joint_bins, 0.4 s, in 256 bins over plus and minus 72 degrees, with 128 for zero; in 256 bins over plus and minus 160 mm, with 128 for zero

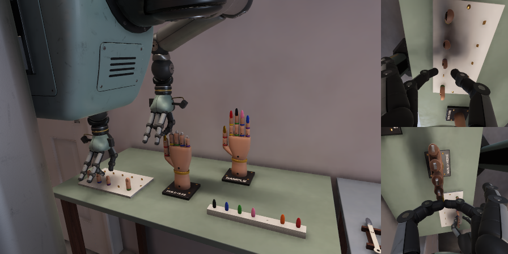R joints 98 0 -111 91 -68 13 2, 446 56 211, -10 0 -99, -99 2 10, 0, tips 0 -9 129, 23 81 144, 0 6 130, -23 84 143. L joints 83 56 -123 119 -57 -21 -32, 365 279 77, 0 0 -100, 100 -1 0, 24, tips 0 22 145, 23 -99 133, 0 -20 146, -23 -101 131. Torso joints 846. Base. Camera -251 -394 473, 86 43 -27, 43 -90 -5

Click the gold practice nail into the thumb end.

127 128 127 127 129 127 128 0 128 128 128 128 128 128 128 128 128 128 128 128 128 128 128 128 128 128 128 50 128 128 128 128 128 128 128 128 128 128 128 128 128 128 128 128
